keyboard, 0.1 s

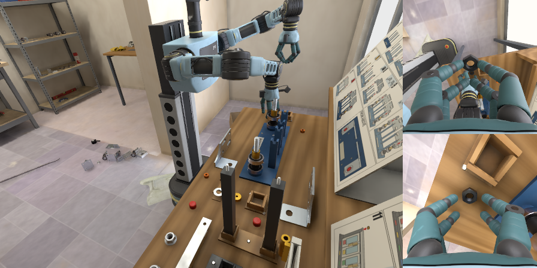R 286 519 930, 0 100 0, 9 0 -100, 40, tips 18 -28 131, 19 28 131, -19 28 131, -19 -28 131. L 382 303 1049, 0 100 1, 78 0 -63, 22, tips 18 20 130, 19 -18 131, -19 -7 127, -19 7 127. Base. Camera 543, -5 55 83, 100 10 0

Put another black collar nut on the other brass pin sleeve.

R> f1 L> x15 index 0 0 1
